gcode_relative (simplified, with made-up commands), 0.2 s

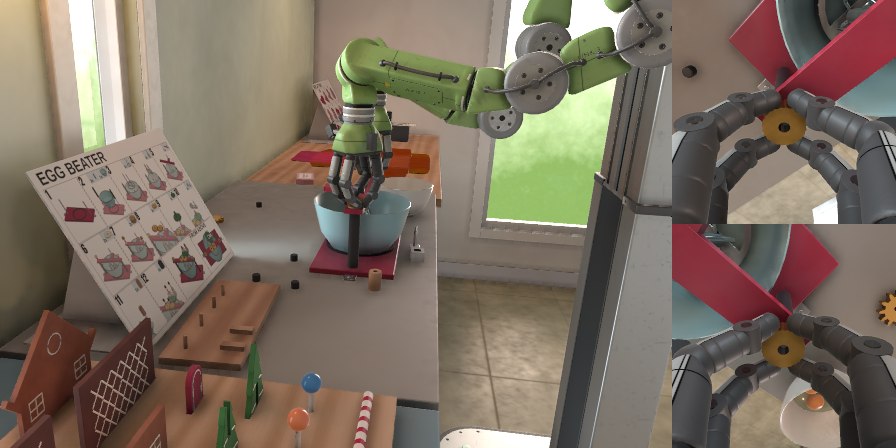R 437 -163 975, 0 0 -100, 69 -73 0, 4, tips 19 -10 146, 18 10 146, -18 10 146, -18 -10 146. L 438 108 972, 0 0 -100, -70 -72 0, 4, tips 19 10 145, 18 -10 145, -18 -10 145, -18 10 145. Base. Camera 319 1184 1269, 14 -94 -31, -99 -15 3

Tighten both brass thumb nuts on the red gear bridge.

T1 G91 G1 X0.0 Y0.0 Z0.0 A-0.1 B0.1 C-0.3 S0.0
T1 M100 (thumb) -0.3 -2.8 1.4
T1 M100 (index) 0.0 3.4 1.1
T1 M100 (middle) 0.0 3.1 1.2
T1 M100 (ring) 0.0 -3.1 1.3
T2 G91 G1 X0.1 Y0.3 Z0.0 A0.1 B0.0 C-0.4 S0.0
T2 M100 (middle) 0.0 -1.3 0.8
